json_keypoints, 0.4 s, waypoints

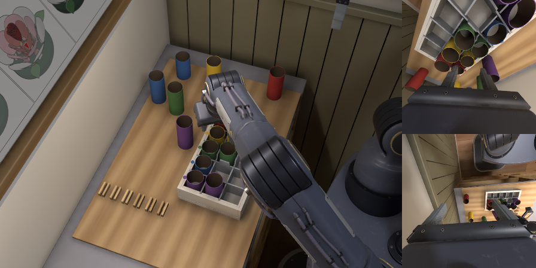R 259 -334 401, 1 0 -100, 1 100 0, 110. L 479 -132 127, 17 -25 -95, 82 57 -1, 53. Base. Camera 235 605 1183, 21 -54 -82, -94 -34 -1
{"right": {"points": [258.5, -334.5, 520.9, 258.6, -399.1, 400.6, 259.7, -269.1, 401.1]}, "left": {"points": [458.9, -101.9, 241.0, 508.9, -111.9, 126.5, 449.0, -152.9, 127.0]}, "base": [0.0, 0.0, 0.000]}

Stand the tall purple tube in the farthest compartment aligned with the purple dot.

{"right": {"points": [258.5, -334.5, 520.9, 258.6, -399.2, 400.7, 259.6, -269.2, 401.1]}, "left": {"points": [548.5, -111.1, 250.8, 588.5, -102.6, 132.3, 532.1, -148.3, 132.2]}, "base": [0.1, 0.0, 0.000]}
